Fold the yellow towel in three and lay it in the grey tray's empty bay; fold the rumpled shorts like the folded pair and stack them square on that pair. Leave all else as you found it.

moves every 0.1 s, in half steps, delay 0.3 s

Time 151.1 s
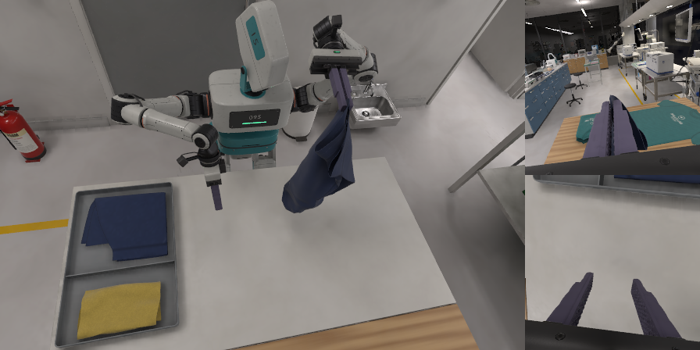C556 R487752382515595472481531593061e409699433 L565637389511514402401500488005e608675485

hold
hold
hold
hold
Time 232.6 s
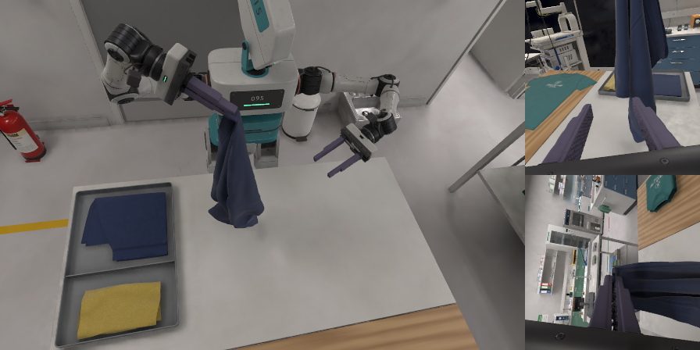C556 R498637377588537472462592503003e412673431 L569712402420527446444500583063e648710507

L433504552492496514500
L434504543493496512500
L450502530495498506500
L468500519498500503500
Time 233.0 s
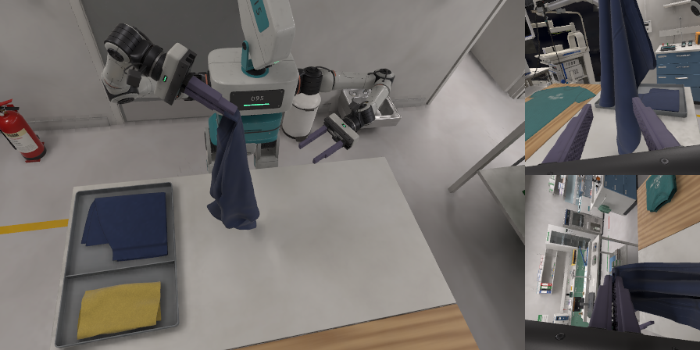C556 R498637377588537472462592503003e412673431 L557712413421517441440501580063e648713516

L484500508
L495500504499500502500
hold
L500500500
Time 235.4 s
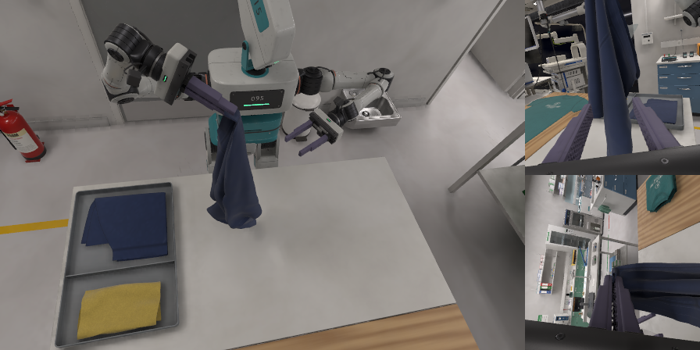C556 R498637377588537472462592503003e412673431 L548713419422510439439500579063e647713518

hold
hold
hold
hold
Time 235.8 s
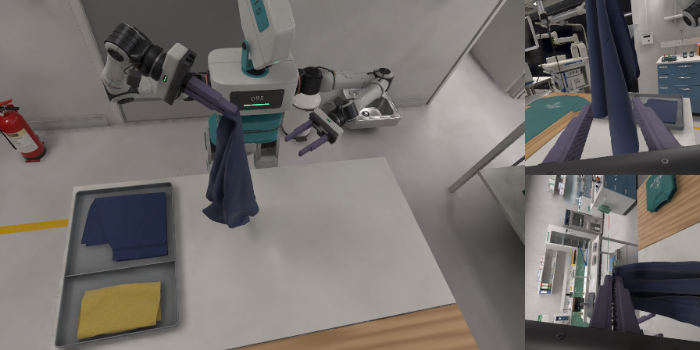C556 R498637377588537472462592503003e412673431 L548713419422510439439500579063e647713518

hold
hold
hold
hold
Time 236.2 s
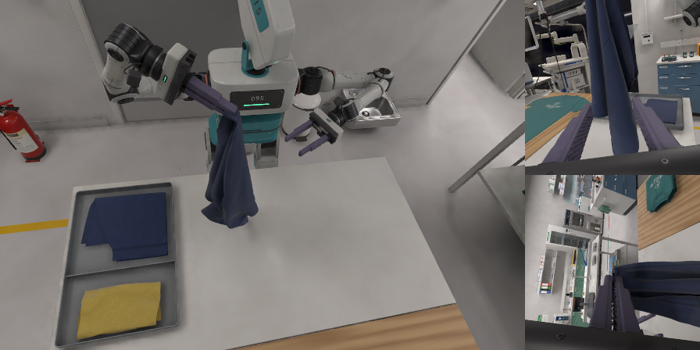C556 R498637377588537472462592503003e412673431 L548713419422510439439500579063e647713518

hold
hold
hold
hold
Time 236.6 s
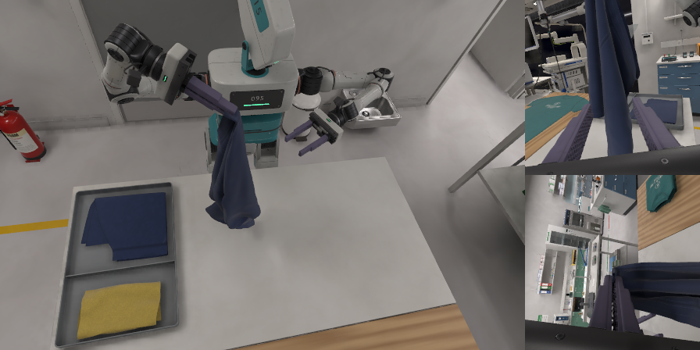C556 R498637377588537472462592503003e412673431 L548713419422510439439500579063e647713518

hold
hold
hold
hold
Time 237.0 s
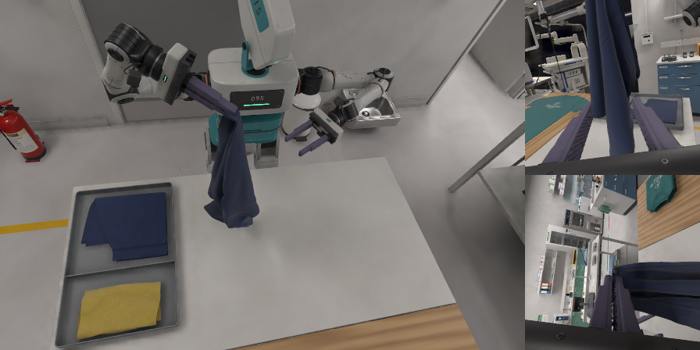C556 R498637377588537472462592503003e412673431 L548713419422510439439500579063e647713518

hold
hold
hold
hold
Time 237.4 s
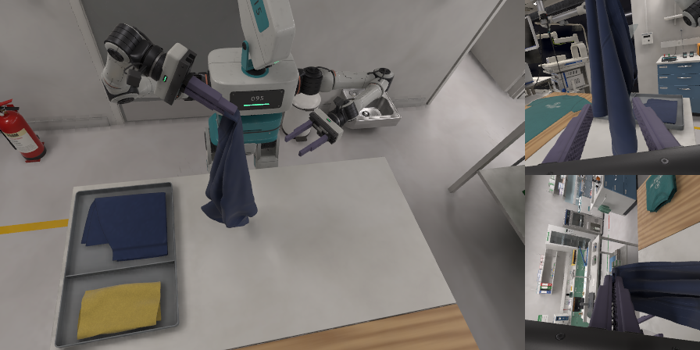C556 R498637377588537472462592503003e412673431 L548713419422510439439500579063e647713518

hold
hold
hold
hold
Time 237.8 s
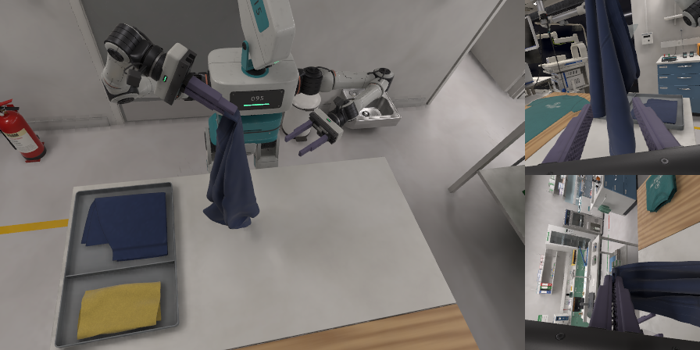C556 R498637377588537472462592503003e412673431 L548713419422510439439500579063e647713518

hold
hold
hold
hold
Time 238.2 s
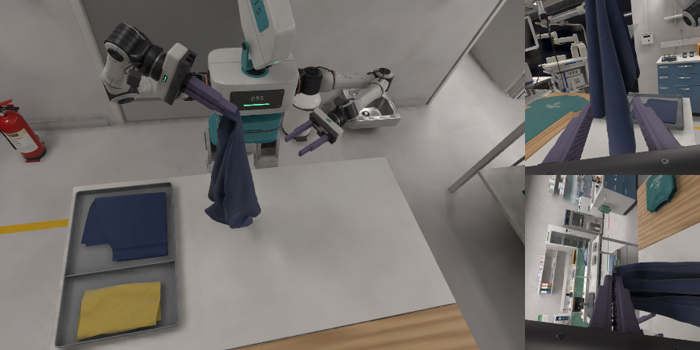C556 R498637377588537472462592503003e412673431 L548713419422510439439500579063e647713518

hold
hold
hold
hold
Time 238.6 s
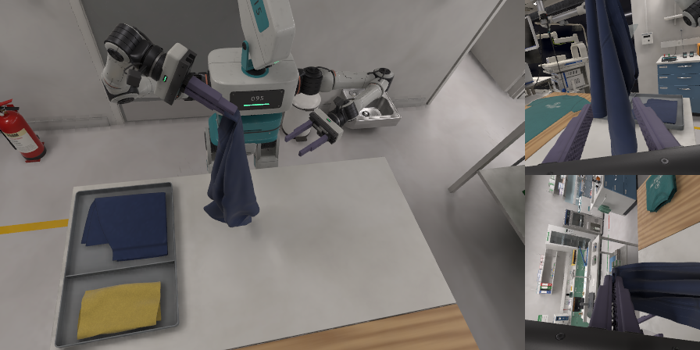C556 R498637377588537472462592503003e412673431 L548713419422510439439500579063e647713518

hold
hold
hold
hold
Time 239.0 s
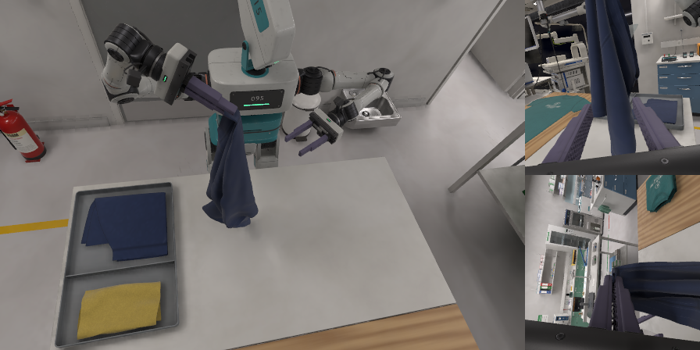C556 R498637377588537472462592503003e412673431 L548713419422510439439500579063e647713518

hold
hold
hold
hold
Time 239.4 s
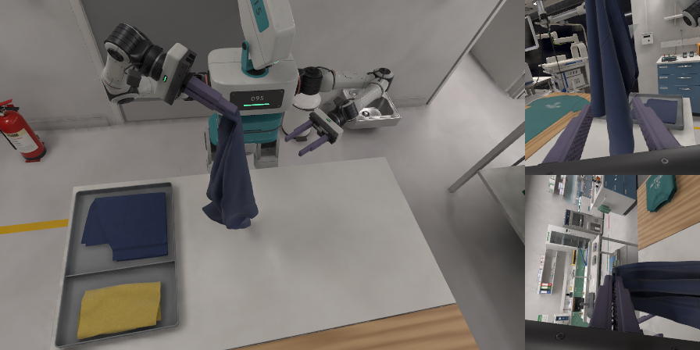C556 R498637377588537472462592503003e412673431 L548713419422510439439500579063e647713518

hold
hold
hold
hold
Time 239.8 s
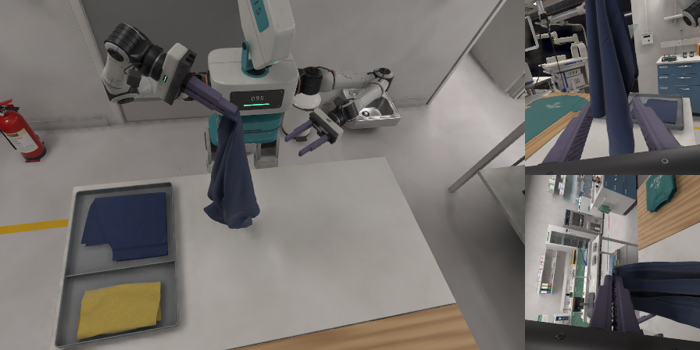C556 R498637377588537472462592503003e412673431 L548713419422510439439500579063e647713518

hold
hold
hold
hold
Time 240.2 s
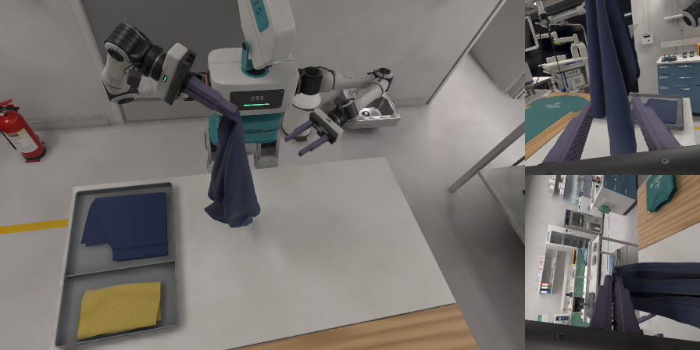C556 R498637377588537472462592503003e412673431 L548713419422510439439500579063e647713518

hold
hold
hold
hold
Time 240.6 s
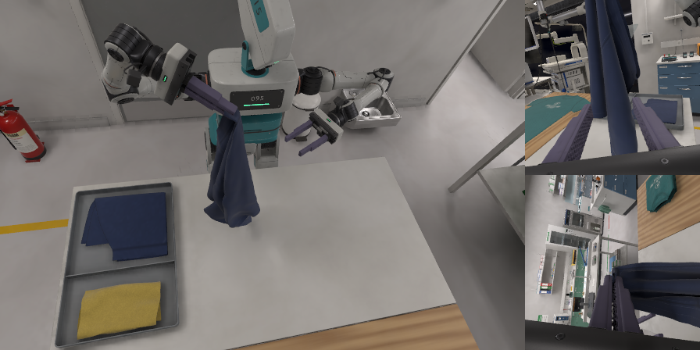C556 R498637377588537472462592503003e412673431 L548713419422510439439500579063e647713518

hold
hold
hold
hold
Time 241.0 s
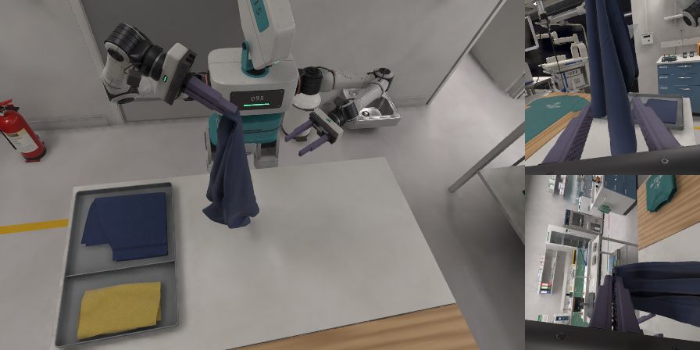C556 R498637377588537472462592503003e412673431 L548713419422510439439500579063e647713518

hold
hold
hold
hold
hold
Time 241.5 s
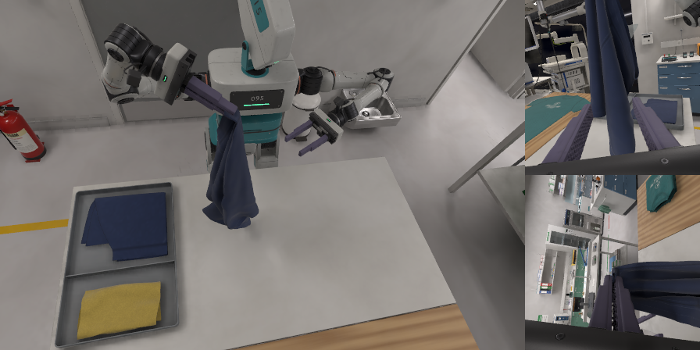C556 R498637377588537472462592503003e412673431 L548713419422510439439500579063e647713518

hold
hold
hold
hold
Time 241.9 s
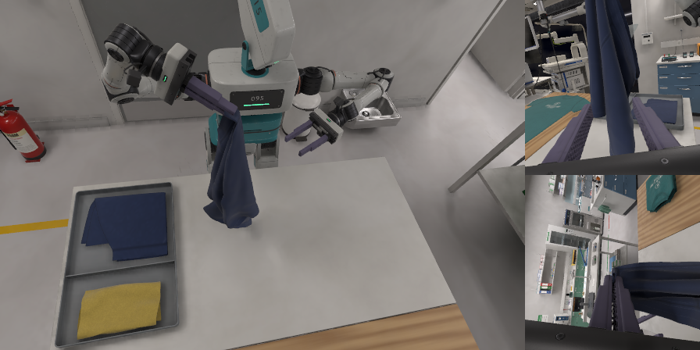C556 R498637377588537472462592503003e412673431 L548713419422510439439500579063e647713518

hold
L492500497501502498500
L482500494502502497497
L464498491504502495500
L448494488505502494500
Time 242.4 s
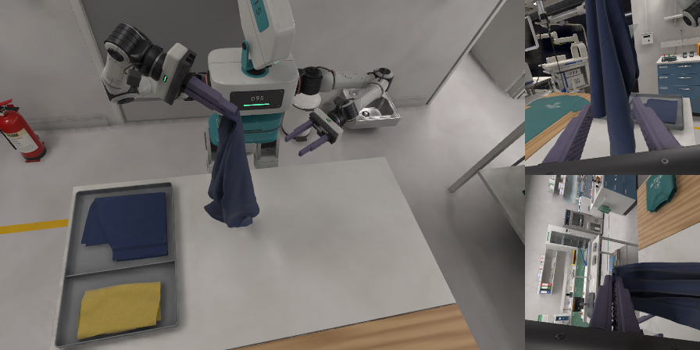C556 R498637377588537472462592503003e412673431 L548713419421510439439500579063e648713517

L435494486505504494500e496456416
L429494484506504492495
L426494481507504490500
L426494481507504490500
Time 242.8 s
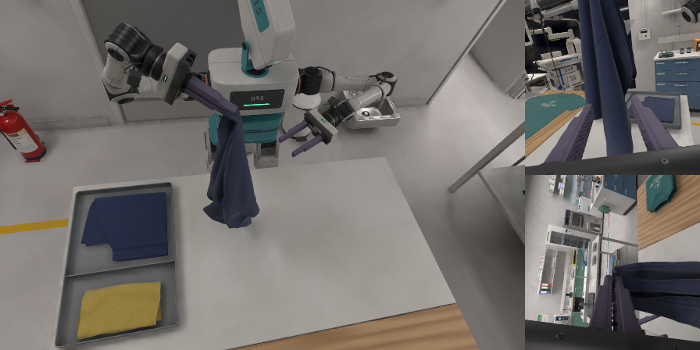C556 R498637377588537471462592503003e412673431 L538712416421515441441500580060e648708503

L426492481506504492500
L428492483506504492495
L435494483506504492500e454464425
Re498496506 L444494485505504494500e456466442
